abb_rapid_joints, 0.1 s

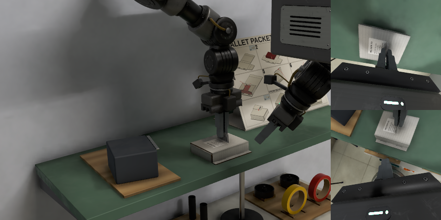R joints 42 9 -108 124 -11 -95 94, 278 51 79, 52 33 -79, 53 -85 0, 0. L joints 87 2 -127 102 -54 -10 7, 417 64 59, 0 0 -100, -1 -100 0, 5. Torso joints 813. Camera -484 818 505, 81 -51 -30, -55 -84 -5
T_ROB_R: MoveAbsJ [41.9,8.9,-108.5,124.3,-11.5,-95.4,94.4], vmax, fine, tool0;
T_ROB_R: g_MoveTo 0.0;
T_ROB_L: MoveAbsJ [87.3,2.3,-126.6,102.0,-54.2,-9.8,6.9], vmax, fine, tool0;
T_ROB_L: g_MoveTo 4.5;
Set_torso [813.2];

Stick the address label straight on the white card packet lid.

T_ROB_R: g_MoveTo 0.1;
T_ROB_L: MoveAbsJ [86.3,2.4,-127.1,101.1,-53.7,-10.3,6.0], vmax, fine, tool0;
T_ROB_L: g_MoveTo 7.2;
